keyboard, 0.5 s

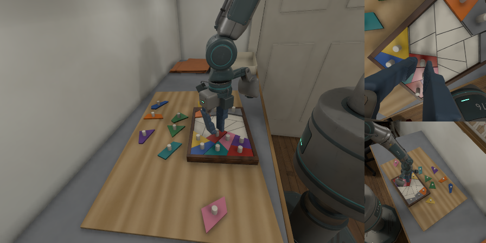R 95 361 447, 3 100 1, 88 -4 47, 19. Base. Camera 428, -5 59 81, 100 8 0

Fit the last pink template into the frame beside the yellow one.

> a16 r8 s79 k1 q2 j1 z6
